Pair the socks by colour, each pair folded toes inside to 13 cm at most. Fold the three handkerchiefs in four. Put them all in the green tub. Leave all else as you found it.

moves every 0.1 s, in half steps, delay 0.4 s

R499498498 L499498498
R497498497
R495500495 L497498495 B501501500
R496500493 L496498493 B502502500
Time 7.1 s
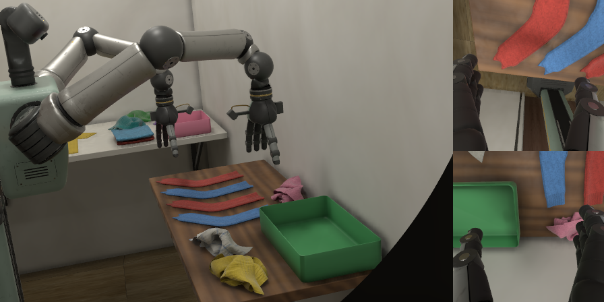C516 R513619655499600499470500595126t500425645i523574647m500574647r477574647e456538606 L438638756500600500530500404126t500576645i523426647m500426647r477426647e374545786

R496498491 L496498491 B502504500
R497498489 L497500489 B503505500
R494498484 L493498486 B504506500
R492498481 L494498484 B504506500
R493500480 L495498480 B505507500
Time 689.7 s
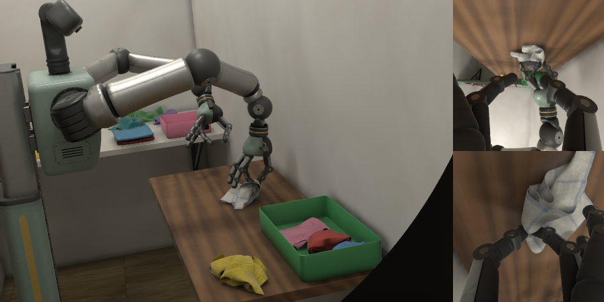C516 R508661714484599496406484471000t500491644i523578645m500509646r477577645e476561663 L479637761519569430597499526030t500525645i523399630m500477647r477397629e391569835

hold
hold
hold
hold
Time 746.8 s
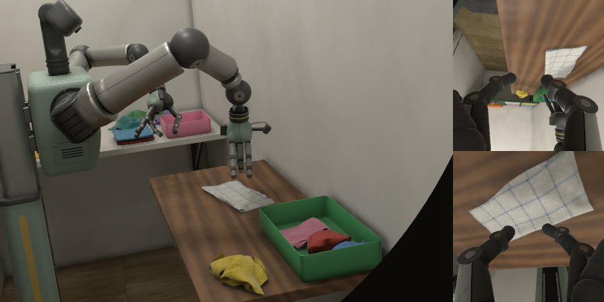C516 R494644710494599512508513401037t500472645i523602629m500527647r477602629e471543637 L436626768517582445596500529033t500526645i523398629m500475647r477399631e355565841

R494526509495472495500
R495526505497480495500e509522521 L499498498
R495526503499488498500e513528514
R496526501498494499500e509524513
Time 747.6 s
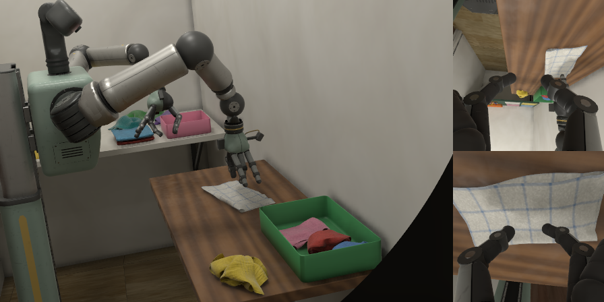C516 R492656715497600503544504410037t500472645i523602629m500527647r477602629e473547650 L436626768517582445596500529033t500527645i523398629m500475647r477399631e355565841

R499512498500496500500
R501506498
hold
R499498498
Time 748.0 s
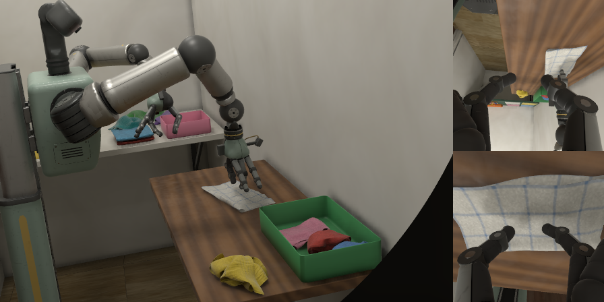C516 R491660716498600502547503412037t500472645i523602629m500527647r477602629e474550652 L436626768517582445596500529033t500527645i523398629m500475647r477399631e355565841

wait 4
R501500496
hold
hold
hold
R496508499
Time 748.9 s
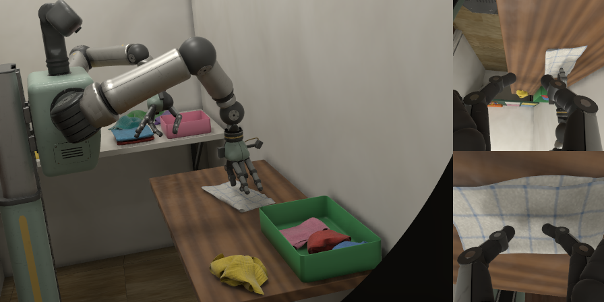C516 R492661716498600502548503412037t500472645i523602629m500527647r477602629e474550652 L436626768517582445596500529033t500527645i523398629m500475647r477399631e355565841

R496518499
R498522499
R499520498e509526504
R497512497
hold
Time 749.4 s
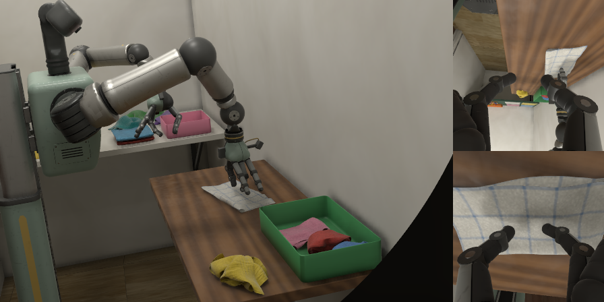C516 R491663716498600502548503412037t500472645i523602629m500527647r477602629e475551653 L436626768517582445596500529033t500527645i523398629m500475647r477399631e355565841

hold
hold
hold
hold
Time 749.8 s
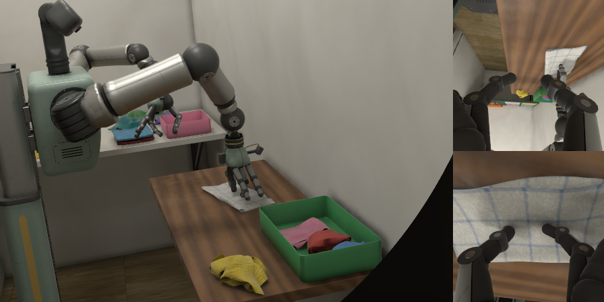C516 R491667716498600502548503412037t500472645i523602629m500527647r477602629e476554653 L436626768517582445596500529033t500527645i523398629m500475647r477399631e355565841

R499502498
R499506498t500499500m500501500
R499506498
R499508498
hold
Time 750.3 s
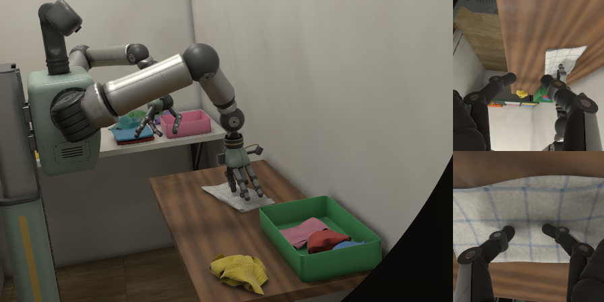C516 R491667716498600502548503412037t500472645i523602629m500527647r477602629e476555653 L436626768517582445596500529033t500527645i523398629m500475647r477399631e355565841

Rt500499500m500502501
Rm500503501
hold
hold
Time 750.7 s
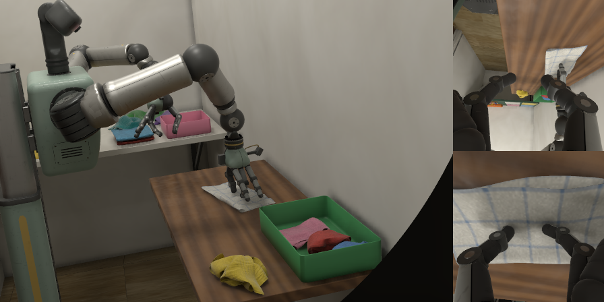C516 R491667716499600502548502412038t500471645i523602629m500526646r477602629e476555653 L436626768517582445596500529033t500527645i523398629m500475647r477399631e355565841

Rm500504502
hold
Rm500505502
hold
Rm500505502
hold
Rm500506502
Rt500502500m500502502
Rt500505500m500497501
Rm500496501
Rt500505500
Rt500505500m500496501
Rt500505500m500496501
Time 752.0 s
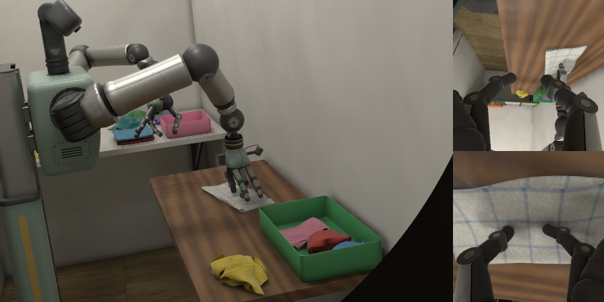C516 R491667716499600502548502412035t500473645i523602629m500526646r477602629e476555653 L436626768517582445596500529033t500527645i523398629m500475647r477399631e355565841

Rt500505500
Rt500505500m500496501
Rt500505500m500496501
Rt500505500m500496501
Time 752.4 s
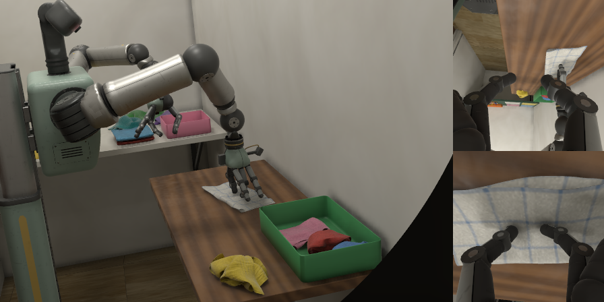C516 R492667716499600502548502412027t500478645i523602629m500523646r477602629e476555653 L436626768517582445596500529033t500527645i523398629m500475647r477399631e355565841

Rt500505500m500496501
Rt500505500m500496501
Rt500505500m500496501
R497508497t500506500m500496501
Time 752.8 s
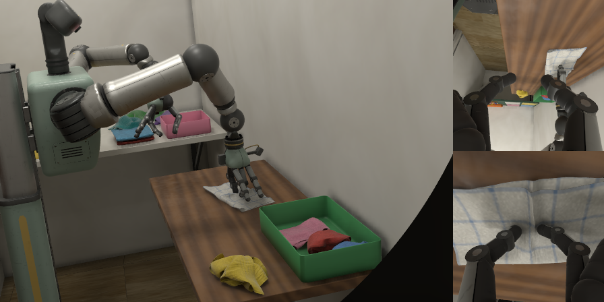C516 R492667716499600502548502412018t500483645i523602629m500518646r477602629e476555653 L436626768517582445596500529033t500526645i523398629m500475647r477399631e355565841

Rt500506500m500496501
Rt500506500m500496501
R499506498t500506499m500496500
Rt500506499m500498500
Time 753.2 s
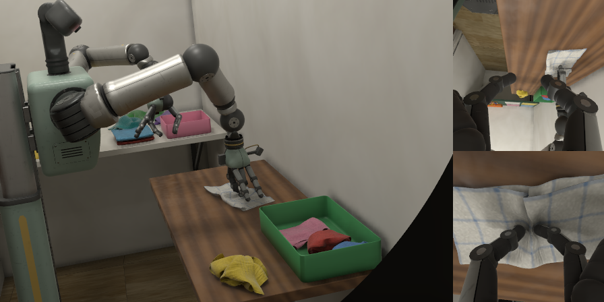C516 R491667716499600502548502412008t500488645i523602629m500514646r477602629e476555653 L436626768517582445596500529033t500526645i523398629m500475647r477399631e355565841

Rt500504498i500499501m500495498r500499501
R497508497t500507497i500495504m500490496r500495504
Rt500509496i500494505m500487495r500494505
R497506495i500494505m500487495r500494505
Ri500494505r500494505
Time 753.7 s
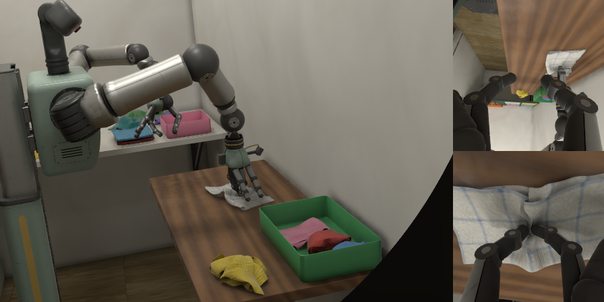C516 R491667716498600502548503412002t500492645i523602629m500511647r477602629e476555653 L436626768517582445596500529033t500527645i523398629m500475647r477399631e355565841

Ri500494505r500493505
R499508496i500493505r500493505
Ri500494504r500493504
Rr500493504
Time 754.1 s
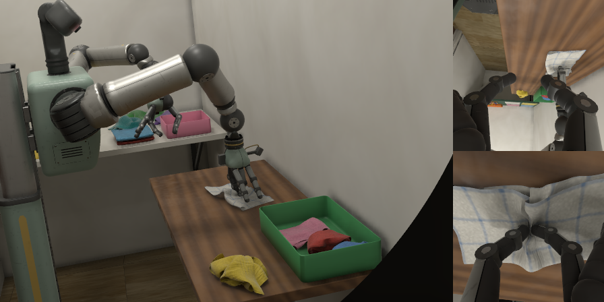C516 R491667716498600502548503412001t500493645i523596635m500511646r477595635e476555653 L436626768517582445596500529033t500526645i523398629m500475647r477399631e355565841

Ri500496502r500493504
Ri500496502r500493504
Ri500496502r500494503
Ri500496502
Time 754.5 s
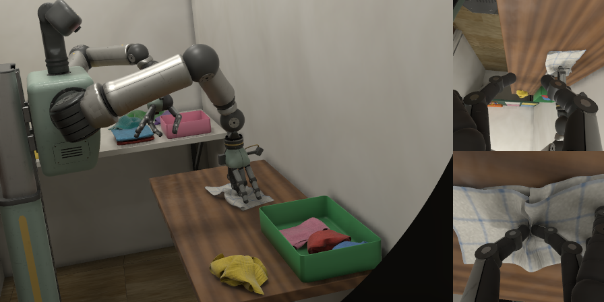C516 R491667716498600502548503412001t500493645i523589640m500511646r477587641e476555653 L436626768517582445596500529033t500527645i523398629m500475647r477399631e355565841

Ri500496502
R497506495i500496502r500498501
R497502495i500497501
R499496496i500497501
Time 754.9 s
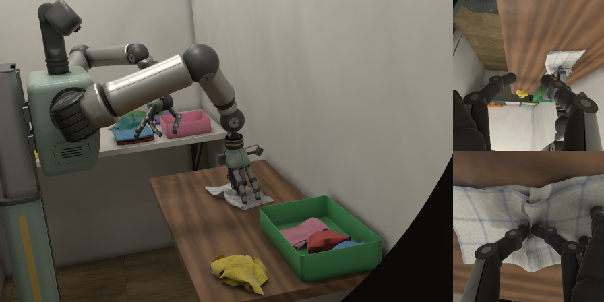C516 R491667716498600502548503412001t500493645i523582643m500511646r477579645e476555653 L436626768517582445596500529033t500526645i523398629m500475647r477399631e355565841

R499486496i500497501
R497476497
R497470497
R499466498498500499500
R501462498
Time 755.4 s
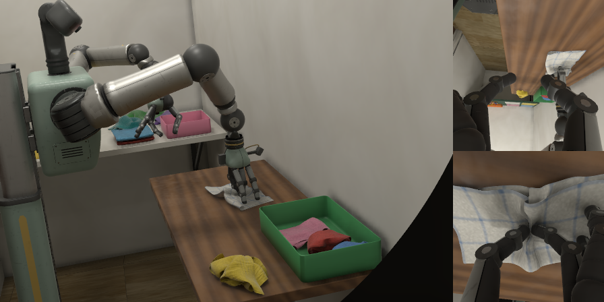C516 R492666716498600502548503412000t500493645i523578645m500511646r477578645e476554653 L436626768517582445596500529033t500527645i523398629m500475647r477399631e355565841

R498460499
R499458498
R499456498
R499454498
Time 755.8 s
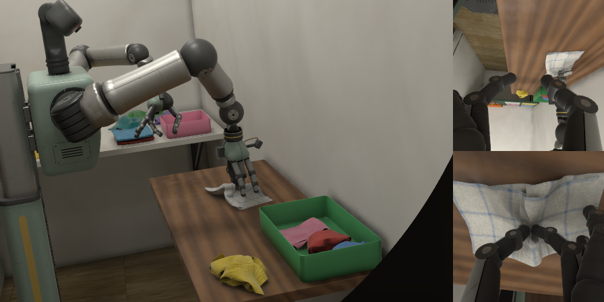C516 R491659716499600501548502412000t500493645i523578645m500511646r477578645e474550652 L436626768517582445596500529033t500527645i523398629m500475647r477399631e355565841

R499452498498500499500
R499452498
R499452498
R501452498
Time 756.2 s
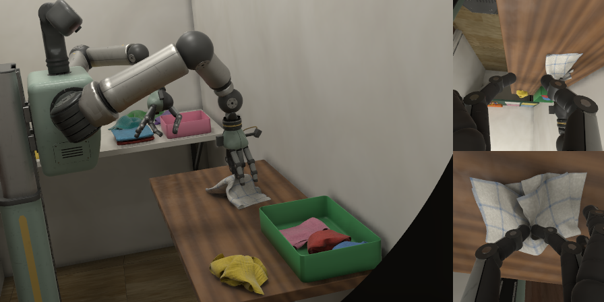C516 R491650716499600501548502412000t500493645i523578645m500511646r477578645e472545650 L436626768517582445596500529033t500527645i523398629m500475647r477399631e355565841

R499454496
R499456496
R499460498498500499500
R501462498
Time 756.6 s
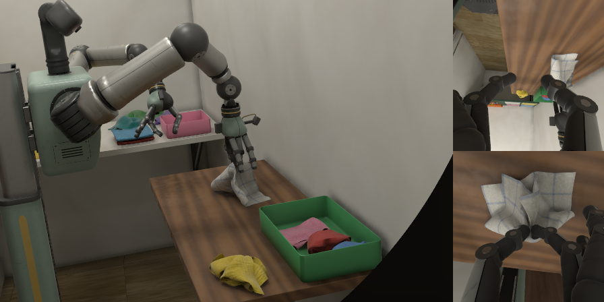C516 R491640716499600500548501412000t500493645i523578645m500511646r477578645e470539649 L436626768517582445596500529033t500526645i523398629m500475647r477399631e355565841

R499466498
R499468498501500498500
R499474498
R499480498
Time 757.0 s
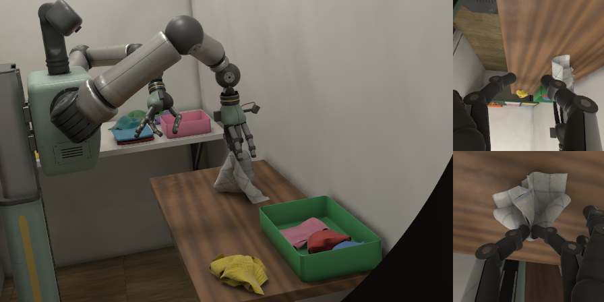C516 R492631716499600499548500412000t500493645i523578645m500511646r477578645e467535649 L436626768517582445596500529033t500527645i523398629m500475647r477399631e355565841

R499484498
hold
hold
hold
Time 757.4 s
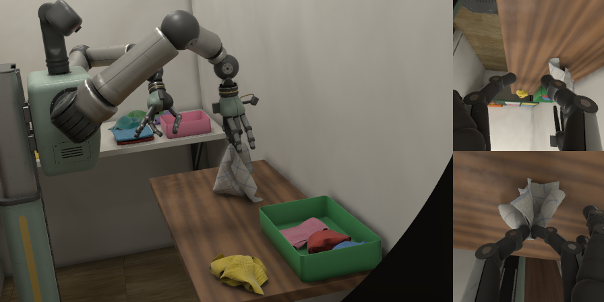C516 R492626716500600499548499412000t500493645i523578645m500511646r477578645e465532648 L436626768517582445596500529033t500527645i523398629m500475647r477399631e355565841

hold
hold
hold
hold
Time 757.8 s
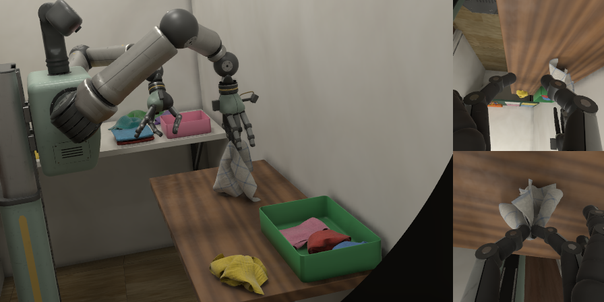C516 R492625716500600499548499412000t500493645i523578645m500511646r477578645e465531648 L436626768517582445596500529033t500527645i523398629m500475647r477399631e355565841

R497488495503500497500 L505496495496500499500
R497474495504500493500 L512494493493500496500
R498462493506500491500e484478481 L515492489489500495500
R498456493507500489500 L520490489486500496500
R498450493507500487500 L522488487485500496500
R498446491509500488500 L526488486483500494500
R499440489510500486500 L528488487483498494500
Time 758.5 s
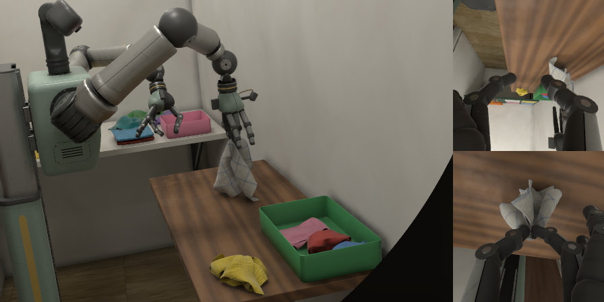C516 R492621715503600501548499412000t500493645i523578645m500511646r477578645e463529645 L438626767518580442596500529033t500527645i523398629m500475647r477399631e355566841

R499436489510500484500 L529488485481498493500m500499500
R497432489510500484500 L531486483479500493500
R497432489511500482500 L533486484479500493500
R497428487513500481500 L534486482477500492500
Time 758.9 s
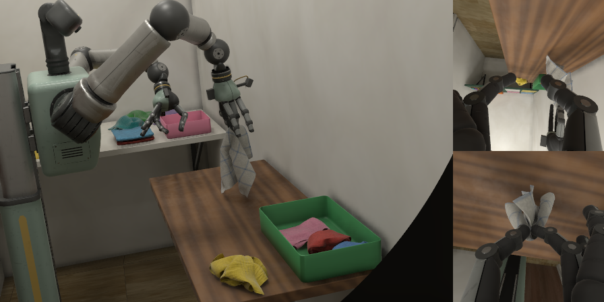C516 R492611714513599508548501412000t500493645i523578645m500511646r477578645e459523637 L443623764521571433596500529033t500527645i523398629m500475647r477399631e356567841

R498428485513500481500 L534486482477500492500e518500501
R498426485514500479500 L536484482477500492500
R498428485514500479500e465482458 L534484482477500492500t500501500
R498426485514500479500 L533488484477500492500
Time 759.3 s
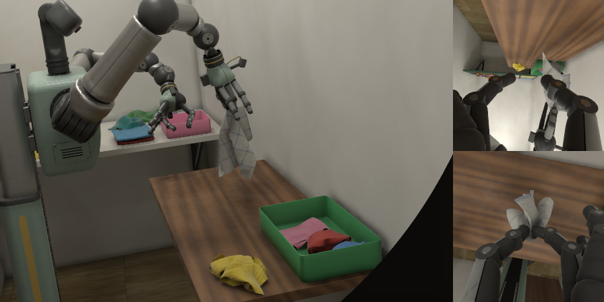C516 R492596713526595515548501412000t500493645i523578645m500511646r477578645e452519628 L451620761524559423596500530034t500527645i523398629m500475647r477399631e359569841

R498428483514500479500 L531486483479500493500
R498430483513500481500 L533486484479500493500
R500434484511502482500 L531488483479498493500
R500438485511502482500 L529490483481498493500
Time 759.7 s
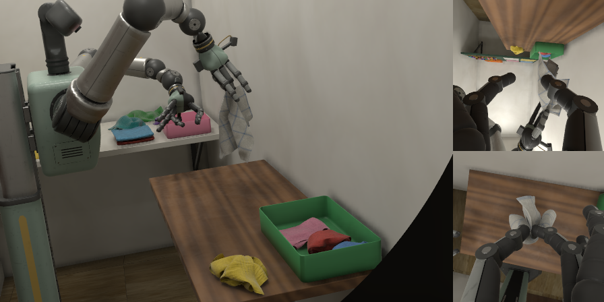C516 R492581710540588525548503412000t500493645i523578645m500511646r477578645e445515618 L458617757526544414596500529035t500527645i523398629m500474647r477399631e364569841

R497442487511500482500 L526488486483500494500
R497446487510500484500 L524488488485500496500
R499452487509500488500e481500478 L520492487486500496500
R499460489507500489500 L517492490487500495500
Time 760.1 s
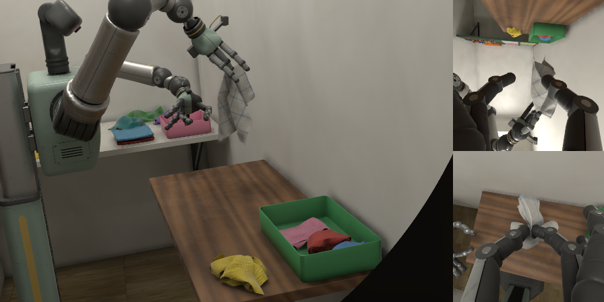C516 R492566707553579532548504412000t500493645i523578645m500511646r477578645e439514611 L466615754528529409596500530035t500527645i523398629m500474647r477399631e370572841

R498468491506500491500e497506487 L513494491489500495500
R500482494503500495500e508508494 L507496496
R499494496
R499498498
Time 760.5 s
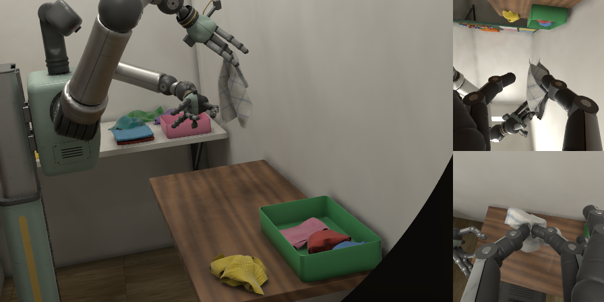C516 R493555705560570538549505413000t500493645i523578645m500511646r477578645e435514606 L471612751529518406596500529035t500527645i523398629m500474647r477399631e375575840

hold
hold
hold
hold
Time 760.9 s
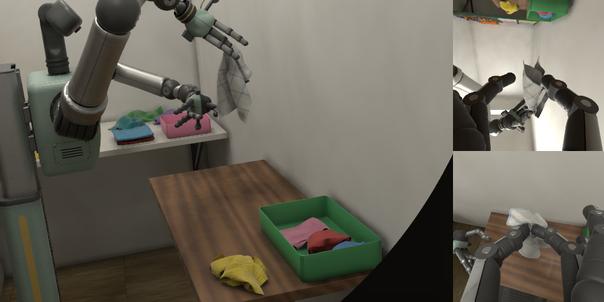C516 R493552704563567539549505413000t500493645i523578645m500511646r477578645e436515604 L473612751529514405596500529035t500527645i523398629m500474647r477399631e377576840

hold
hold
hold
hold
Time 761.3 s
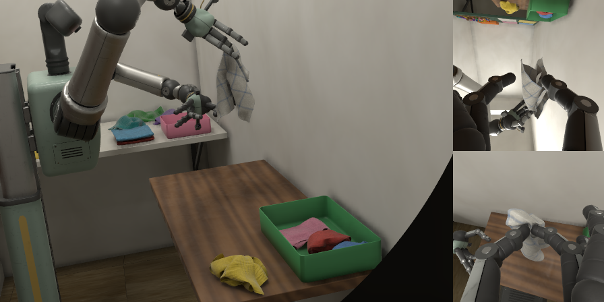C516 R493551704563567539549505413000t500493645i523578645m500511646r477578645e436515605 L473612751529514405596500529035t500527645i523398629m500474647r477399631e377576840

hold
hold
hold
hold
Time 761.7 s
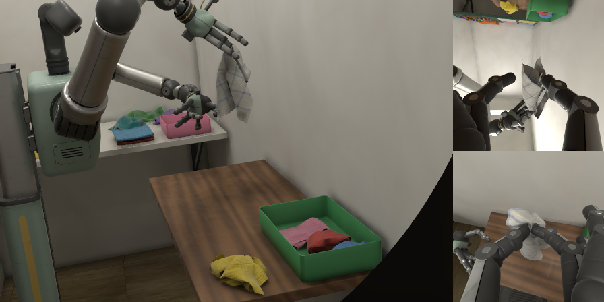C516 R493551704563567539549505413000t500493645i523578645m500511646r477578645e436515605 L473612751529514405596500529035t500527645i523398629m500474647r477399631e377576840

hold
hold
hold
hold
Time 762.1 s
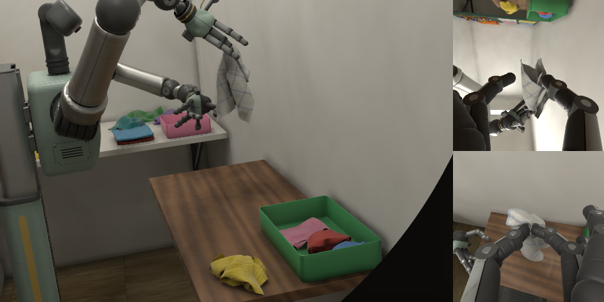C516 R493551704563567539549505413000t500493645i523578645m500511646r477578645e436515605 L473612751529514405596500529035t500527645i523398629m500474647r477399631e377576840

hold
hold
hold
hold
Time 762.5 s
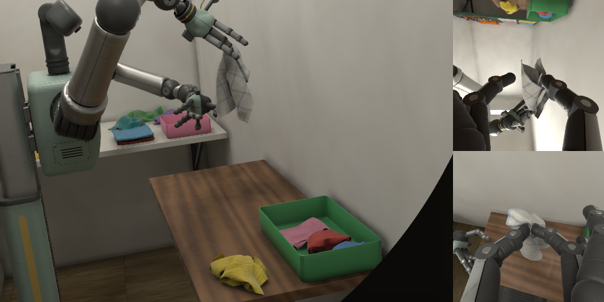C516 R493551704563567539549505413000t500493645i523578645m500511646r477578645e436515605 L473612751529514405596500529035t500527645i523398629m500474647r477399631e377576840

hold
hold
hold
hold
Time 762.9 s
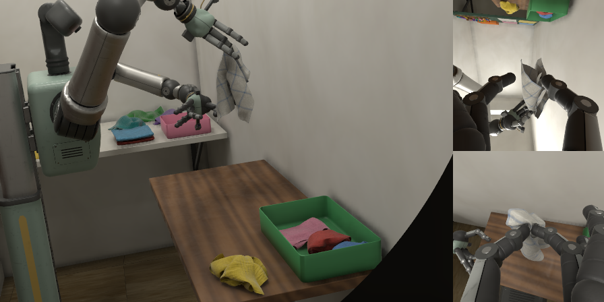C516 R493551704563567539549505413000t500493645i523578645m500511646r477578645e436515605 L473612751529514405596500529035t500527645i523398629m500474647r477399631e377576840

hold
hold
hold
hold
hold
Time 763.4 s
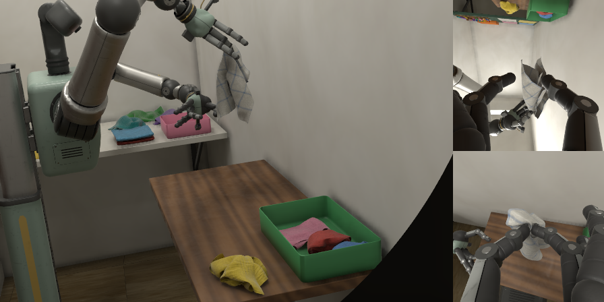C516 R493551704563567539549505413000t500493645i523578645m500511646r477578645e436515605 L473612751529514405596500529035t500527645i523398629m500474647r477399631e377576840

hold
L499498489494500498500
L501498480487498495500
L503498472481498493500
L504496468477498492500
